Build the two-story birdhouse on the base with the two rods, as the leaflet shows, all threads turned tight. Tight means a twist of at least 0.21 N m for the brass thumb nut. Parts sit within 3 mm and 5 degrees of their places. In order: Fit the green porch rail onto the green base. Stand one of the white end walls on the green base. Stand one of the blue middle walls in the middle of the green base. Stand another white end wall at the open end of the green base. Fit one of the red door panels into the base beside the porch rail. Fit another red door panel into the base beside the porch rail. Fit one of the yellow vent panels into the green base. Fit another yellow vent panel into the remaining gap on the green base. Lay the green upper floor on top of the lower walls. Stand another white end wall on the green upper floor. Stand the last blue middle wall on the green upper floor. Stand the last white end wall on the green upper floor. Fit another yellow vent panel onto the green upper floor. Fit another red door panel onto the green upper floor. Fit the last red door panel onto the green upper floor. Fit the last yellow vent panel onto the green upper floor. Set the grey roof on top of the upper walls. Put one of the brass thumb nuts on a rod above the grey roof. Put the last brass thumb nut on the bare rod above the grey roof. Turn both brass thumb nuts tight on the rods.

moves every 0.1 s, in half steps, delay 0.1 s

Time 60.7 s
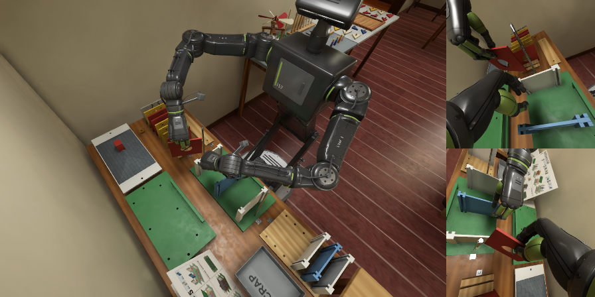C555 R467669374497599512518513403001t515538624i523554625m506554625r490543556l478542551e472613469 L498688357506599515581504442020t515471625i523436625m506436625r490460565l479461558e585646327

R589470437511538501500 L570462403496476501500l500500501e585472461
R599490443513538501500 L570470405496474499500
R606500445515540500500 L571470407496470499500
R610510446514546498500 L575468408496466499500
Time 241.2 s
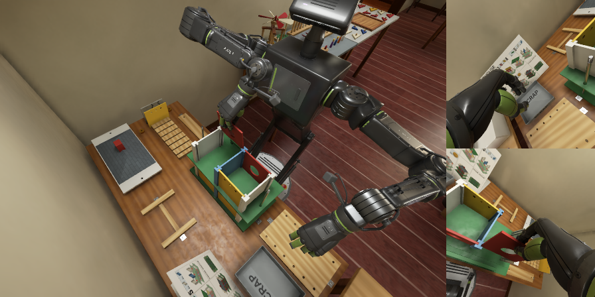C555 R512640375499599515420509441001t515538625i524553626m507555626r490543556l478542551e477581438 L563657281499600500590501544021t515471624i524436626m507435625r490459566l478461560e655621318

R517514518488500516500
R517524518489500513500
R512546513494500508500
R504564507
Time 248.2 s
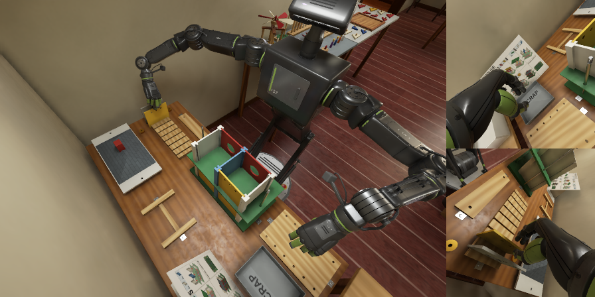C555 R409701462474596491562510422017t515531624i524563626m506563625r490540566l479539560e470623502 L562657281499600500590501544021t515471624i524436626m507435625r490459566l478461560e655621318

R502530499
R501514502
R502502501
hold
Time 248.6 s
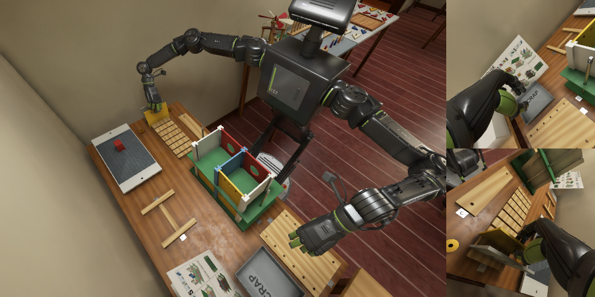C555 R408707462474596491562510422017t515531624i524563626m506563625r490540566l479539560e468627500 L562658281499600500590501544021t515471624i524436626m507435625r490459566l478461560e655621318

hold
hold
Rt500505500i500493500m500495500
hold
Rt500505500i500493499m500494500
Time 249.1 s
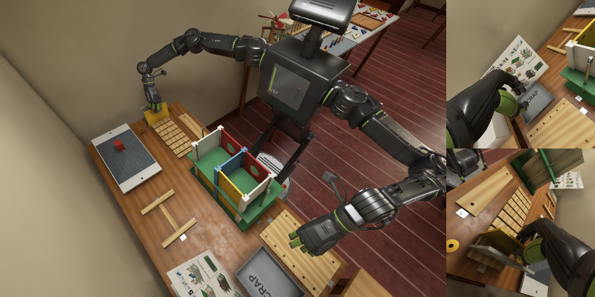C555 R409707462474596491562510422017t515531624i524563626m506563625r490540566l479539560e469627500 L562657281499600500590501544021t515471624i524436626m507435625r490459566l478461560e655621318

Rt500505500i500493499m500494500
Rt500505500i500494500m500494500
Rt500500499i500499500m500494500
Rt500506497i499497498m500498498
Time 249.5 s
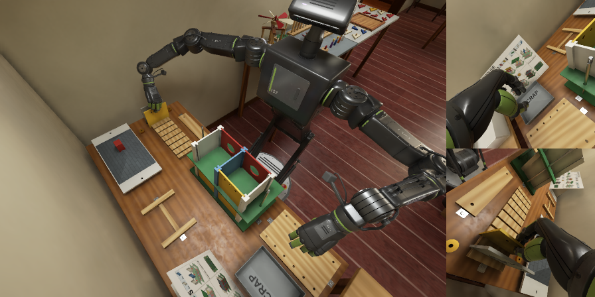C555 R409707462474596491562510422004t515536625i524555626m506555626r490540566l479539560e469627500 L562658281499600500590501544021t515471624i524436626m507435625r490459566l478461560e655621318

Rt501512496i498495497m499497497r500500497l500501498
Rt502518494i498494496m499496496l501500497
Rt502516495r500500497l501500497
Ri498492497m500494497r500500497l501501497
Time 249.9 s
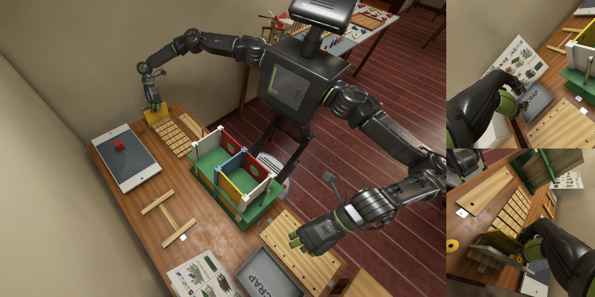C555 R409707462474596491562510422002t515538624i524554626m506554625r490540564l479539558e469627500 L562658281499600500590501544021t515471624i524436626m507435625r490459566l478461560e655621318

Rt501513495r500500497l501500497
Rr500500497l500500498
R500496500r500500497l500500498
R502482501
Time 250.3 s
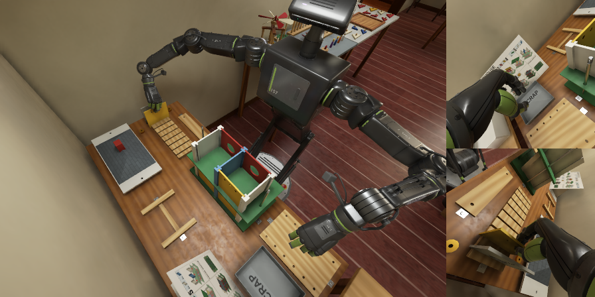C555 R409707462474596491562510422001t515538624i523554626m506554625r490540560l479539554e469627500 L562658281499600500590501544021t515471624i524436626m507435625r490459566l478461560e655621318

R502466501
R502452501r500501498l500501498
R504446499
R503450497
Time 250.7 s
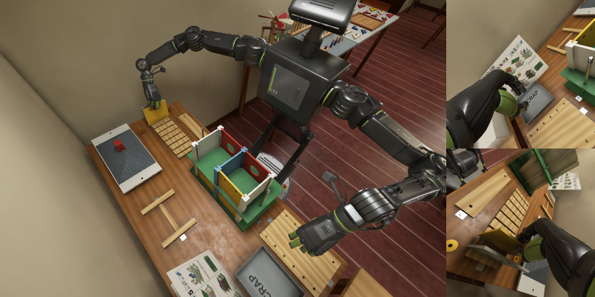C555 R409703462474596491562510422001t515538624i523554626m506554625r490540558l479540553e470624502 L562658281499600500590501544021t515471624i524436626m507435625r490459566l478461560e655621318

R504456491498504501500t501512496r499501499l500501499
R508456467497514497500
R514448443497524495500
R518440421494530493500r500502499l500501500
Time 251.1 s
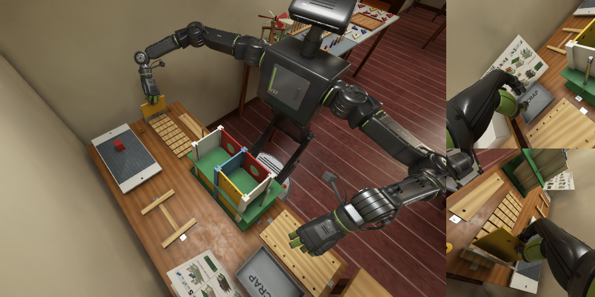C555 R409693460473596491560509421000t515539623i523553625m506555625r490541556l478541551e471621506 L562657281499600500590501544021t515471624i524436626m507435625r490459566l478461560e655621318

R523432407492536494500t500507498i500496498m499495498
R526430404490538492500
R531430407490540492500t500508498
R536430410490538492500
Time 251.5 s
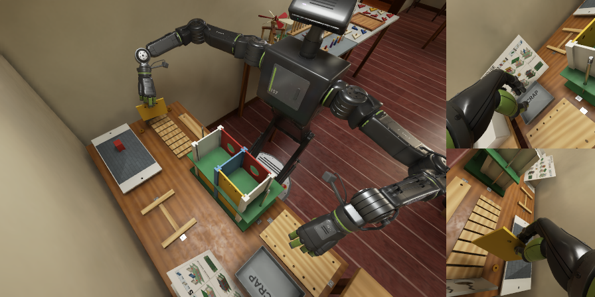C555 R413678440477597493537502407001t515538624i524553625m506555625r490543556l478542551e473619508 L562658281499600500590501544021t515471624i524436626m507435625r490459566l478461560e655621318

R541430413488536493500t500510497
R547430419486536493500t501511496i498494498m500494497e502484501
R553430426486534495500t501512496m500493497e502480501
R561432432484530496500
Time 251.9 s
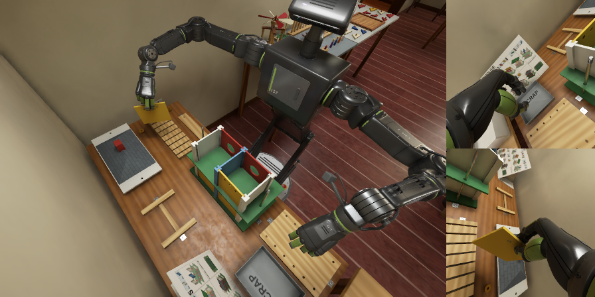C555 R422664421479597491510493401000t515539624i524553625m506555625r490543556l478542551e473616509 L562657281499600500590501544021t515471624i524436626m507435625r490459566l478461560e655621318

R568434437484528496500
R573436441485526498500t500507497i499495498m500495497
R576438443485522498500t500508497
R577442440485520500500t500510497m499494497
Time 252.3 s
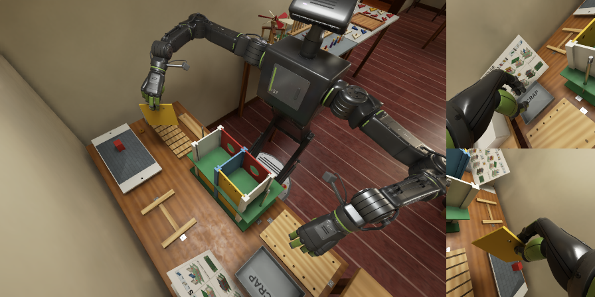C555 R436649406478596485489482402000t515539624i523553625m506555625r490543556l478542551e473613509 L562658281499600500590501544021t515471624i524436626m507435625r490459566l478461560e655621318

R576446436486522502500t501512496i499495498e485468465
R576452435486522502500t501513496i499494498m499493497e481462453
R578456436486522502500t501512496e480458441
R583464439485526504500t500510497i499495498m500494497
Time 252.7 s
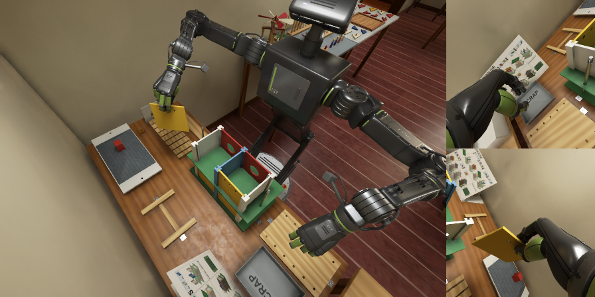C555 R450639394474594479476473407000t515539624i524553625m506555625r490543556l478542551e470607502 L562657281499600500590501544021t515471624i524436626m507435625r490459566l478461560e655621318

R586470442483528507500t501511496i498494498m500493497
R592482447483532507500t501512496
R595488454483536507500
R598492462484538508500i499494497e508442343
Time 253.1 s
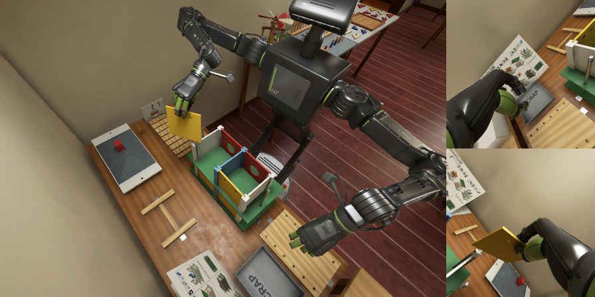C555 R470632379464590475458460418000t515539624i523553625m506555625r490543556l478542551e466597482 L562658281499600500590501544021t515471624i524436626m507435625r490459566l478461560e655621318

R595496469484538510500e530442331
R585500476488534509500e549450340
R573504481489530507500e567452360
R557504489491526506500e569452393
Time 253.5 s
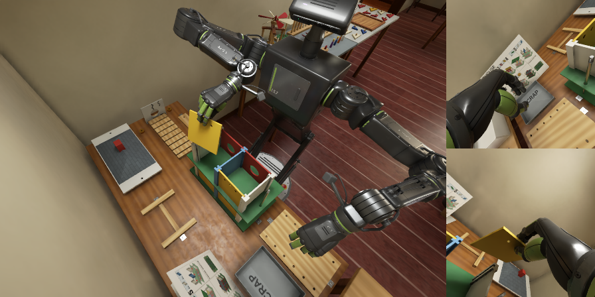C555 R490631371451584476442448437000t515539624i524553625m506555626r490543556l478542551e471586448 L562658281499600500590501544021t515471624i524436626m507435625r490459566l478461560e655621318

R542506495495518505500e561462426
R522504498499510502500e543474458
R509504502498506501500t501510497i498495499e527484478
R503502503t500507498i499497499m500494497e518486491
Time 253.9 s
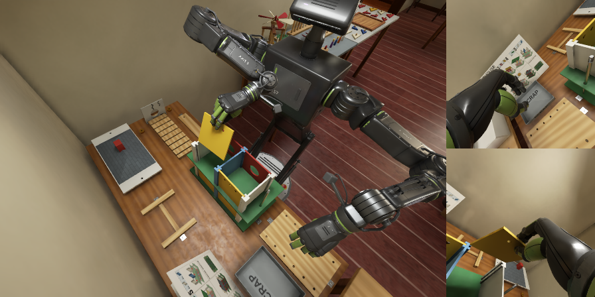C555 R500632368445581480436443448000t515539624i524553625m506555626r490543556l478542551e483578431 L563658281499600500590501544021t515471624i524436626m507435625r490459566l478461560e655621318

Re515488494
R502498501t500508497i499496498
Rm499495497
hold
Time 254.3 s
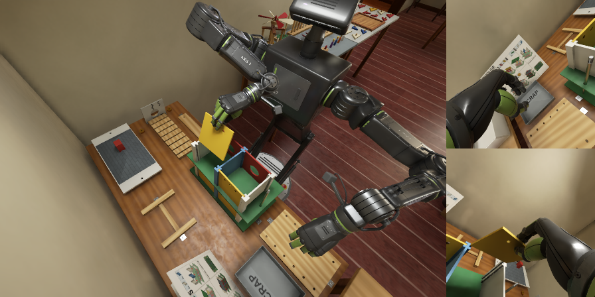C555 R500633368444581480435443449000t515538624i524553625m507555625r490543556l478542551e485575430 L562658281499600500590501543021t515471624i524436626m507435625r490459566l478461560e655621318

hold
hold
hold
R497498505
R498498507
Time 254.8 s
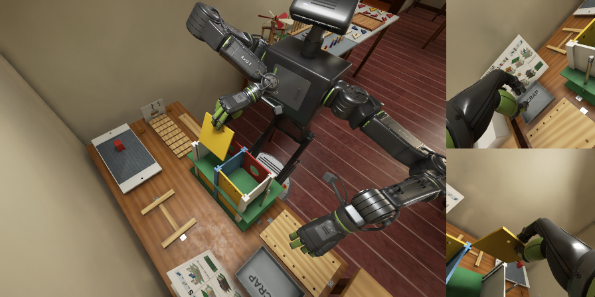C555 R500633368445581480435443449000t515538624i523553625m506555625r490543556l478542551e485575430 L562658281499600500590501544021t515471624i524436626m507435625r490459566l478461560e655621318

hold
R499498504
R499498504500502500500
hold
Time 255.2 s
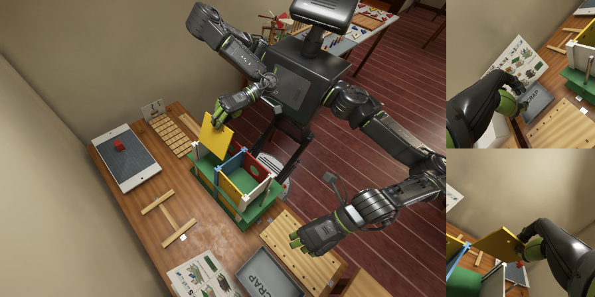C555 R500633368445581480435443449000t515538624i523553625m506555625r490543556l478542551e485576430 L562658281499600500590501544021t515471624i524436626m507435625r490459566l478461560e655621318

R500502500499502502500e509494494
R495510497497504505500e516494483
R490514494495506505500e519494478
R490512494493506506500e519496478
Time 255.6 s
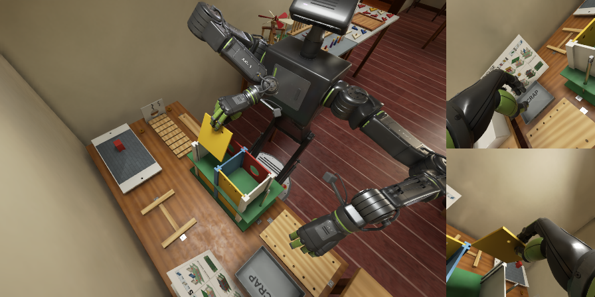C555 R499635368442579480435441452000t515538624i523553625m506555625r490543556l478542551e487575429 L562658281499600500590501544021t515471624i524436626m507435625r490459566l478461560e655621318

R493508496495506505500e516496483
R496504501e510500489
R497500503e501500498
hold
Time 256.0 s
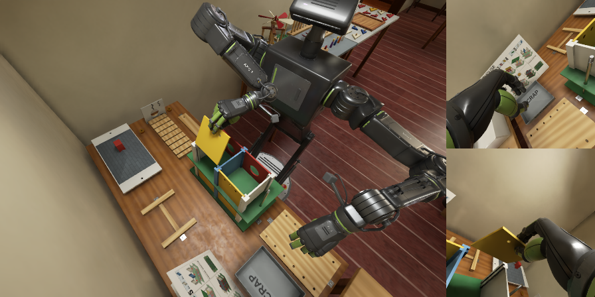C555 R497636366439577480436438455000t515538624i523553625m506555625r490543556l478542551e490574425 L562658281499600500590501544021t515471624i524436626m507435625r490459566l478461560e655621318

hold
R501498504
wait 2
R501504502498500501500
R498510501
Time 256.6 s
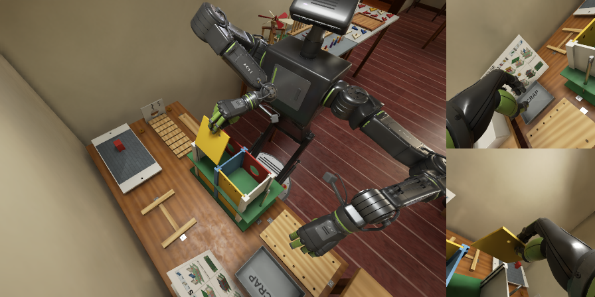C555 R497637366439577480436438455000t515538624i523553625m506555625r490543556l478542551e490574426 L562658281499600500590501544021t515471624i524436626m507435625r490459566l478461560e655621318

R498512501498502501500
R501508502498502499500
R503504503498504499500e508498492
R502502508498506499500e514492492
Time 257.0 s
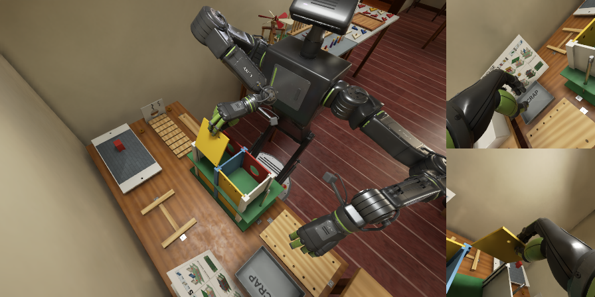C555 R497639366439577480435437457000t515538624i523553625m506555625r490543556l478542551e490576424 L562658281499600500590501544021t515471624i524436626m507435625r490459566l478461560e655621318

R499500511e514488496
R496500509e511486501
R497500505502502501500e510492497
R501502502e510500491
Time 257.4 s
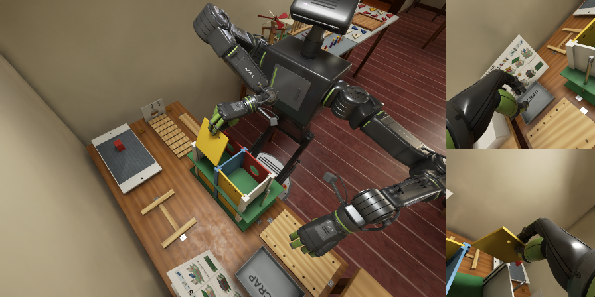C555 R497640367439577481434437459000t515538624i523553625m506555625r490543556l478542551e492574423 L562658281499600500590501544021t515471624i524436626m507435625r490459566l478461560e655621318

R504502499505502503500
R505502497505498505500
R506502498507496504500
R504500501508494500500
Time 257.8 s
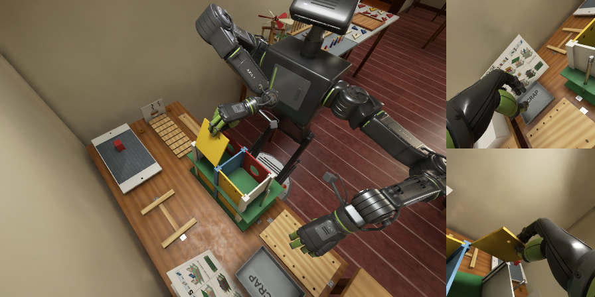C555 R497641367438576484434437458000t515538624i523553625m506555625r490543556l478542551e494573421 L562658281499600500590501544021t515471624i524436626m507435625r490459566l478461560e655621318

R498496499509494494500t501508498m500494497
R490492494508498490500
R493494496506500492500
hold
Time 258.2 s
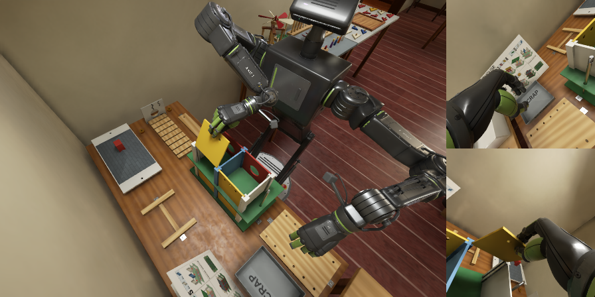C555 R497641365440579487434442451000t515538624i523553625m507555625r490543556l478542551e493573423 L562658281499600500590501544021t515471624i524436626m507435625r490459566l478461560e655621318

hold
hold
hold
R493494496504500493500
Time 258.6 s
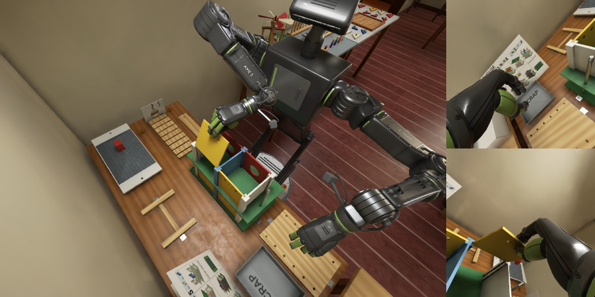C555 R497641365441580488434444450000t515538624i523553625m507554625r490543556l478542551e492573424 L562658281499600500590501543021t515471624i524436626m507435625r490459566l478461560e655621318

R482490488510500485500
R477490483516500481500
R477494483517498479500
R477498483515498479500
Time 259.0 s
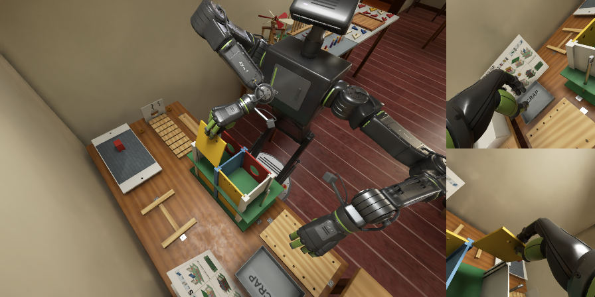C555 R495640363447585493430452448000t515538624i523553625m507554625r490543556l478542551e489573428 L562658281499600500590501544021t515471624i524436626m507435625r490459566l478461560e655621318

R479502485514500484500
R482512488513500486500e492510500
R485524490511500487500e492516494
R490544494506500492500e490526486
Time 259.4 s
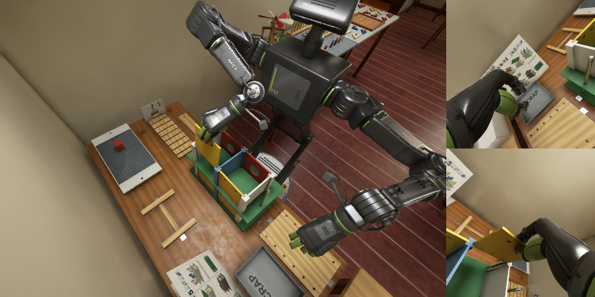C555 R490641359461592504424471442000t515538624i523553625m507555625r490543556l478542551e485575430 L562658281499600500590501544021t515471624i524436626m507435625r490459566l478461560e655621318

R496564501e493532475
R499572502
R501572502e487552473
R501568504t501508497i500497499m499494497e481562476
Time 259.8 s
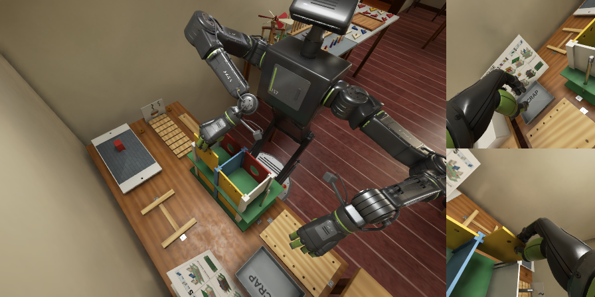C555 R488654358464593507423475441000t515538624i523553625m507555625r490543556l478542551e483581426 L562658281499600500590501544021t515471624i524436626m507435625r490459566l478461560e655621318

R501562504
R499546504
R501530504
R501514504
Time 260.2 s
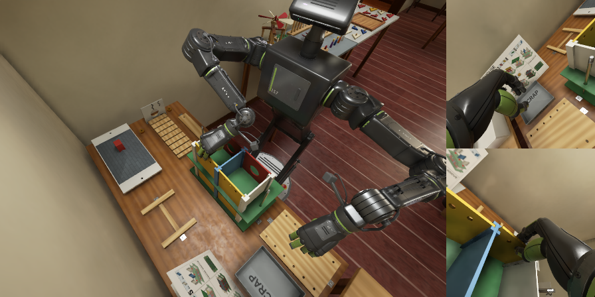C555 R488667358464593507423475441000t515538624i524553625m507555625r490543556l478542551e481592422 L562658281499600500590501544021t515471624i524436626m507435625r490459566l478461560e655621318

R501506504e492518500
hold
hold
hold
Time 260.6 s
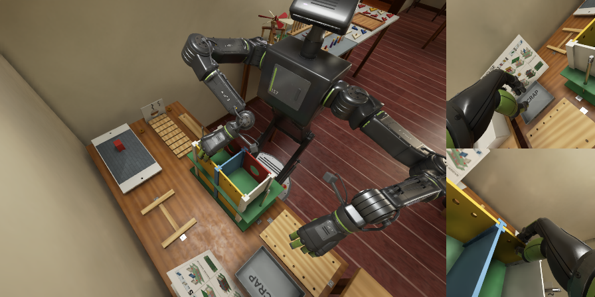C555 R489670358464593507423475441000t515539624i524553625m507555625r490543556l478542551e480595422 L562658281499600500590501544021t515471624i524436626m507435625r490459566l478461560e655621318

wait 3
R501498502
hold
hold
R501496502t501506498i499498499m499495497
Rt500502500i500499500m500498500
R501494502t500499500i500501500m500501500
R501490504t500497500i500503500m500503500
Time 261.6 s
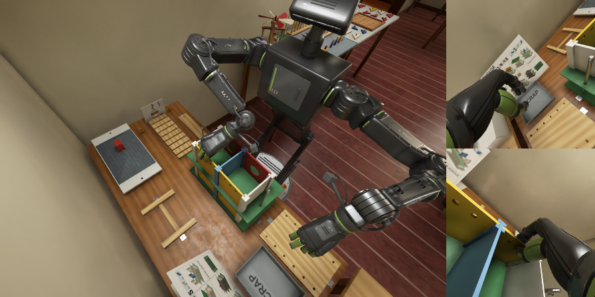C555 R489670357464593507423475441001t515538624i524553625m506555625r490543556l478542551e480595421 L562658281499600500590501544021t515471624i524436626m507435625r490459566l478461560e655621318

R499478504t500495500i500505500m500505500
R499464504t500493500i500508500m500507500r500498504l501498503
R501460504t500495500m500505500l500499503
R499462504499500498500t500498500r500498507l500499504
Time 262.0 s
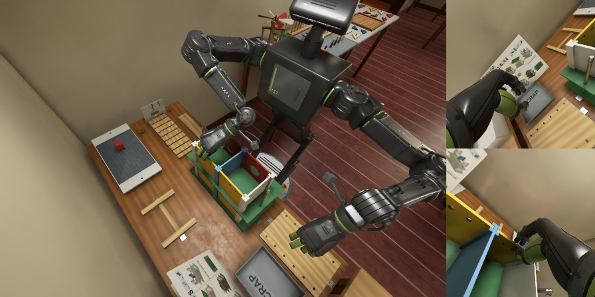C555 R489664357464593507423475441014t515531624i524560625m506561625r490542558l478541552e480593423 L562658281499600500590501544021t515471624i524436626m507435625r490459566l478461560e655621318

R488470509501502496500r500500504l500499502
R472478518499506490500r500500502l501498504
R440486532499510482500r500500502e465496563
R411492548498512476500r500500502l501499504e453504589
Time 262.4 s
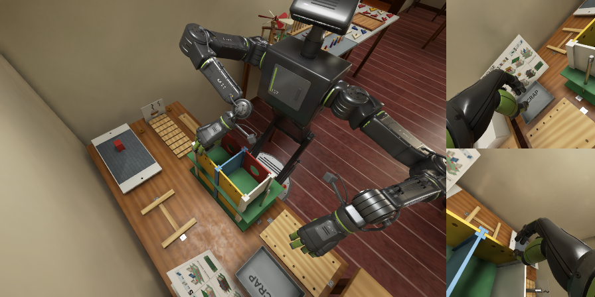C555 R485659360470595508420479444017t515531624i524562625m506563625r490541562l478539557e477590428 L562658281499600500590501544021t515471624i524436626m507435625r490459566l478461560e655621318

R400500553494510479500r500500502l500500502e453514597
R403506548493510483500r500500502
R425506536496508486500
R448506524497504490500r500499501
